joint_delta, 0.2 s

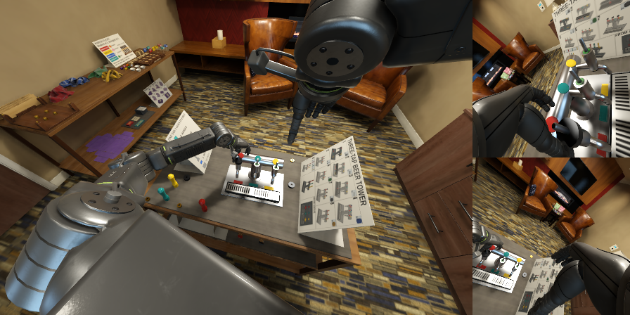R joints 149 9 -111 110 106 -67 94, 407 58 569, 0 0 -100, 100 0 0, 81, tips 13 -10 103, 18 89 104, 3 90 105, -11 90 102, -24 88 86. L joints 32 50 -42 97 50 -56 10, 547 255 211, -1 1 -100, -92 39 1, 65, tips 14 6 104, 20 -72 106, 5 -72 106, -8 -34 55, -18 -32 50. Torso joints 928. Base. Camera 119 41 773, 56 31 -77, 49 -87 0

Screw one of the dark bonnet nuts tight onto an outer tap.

R499502499501499501499500 L521472492474491493495490t495489501m500500500r500500499l501500500 B500500500
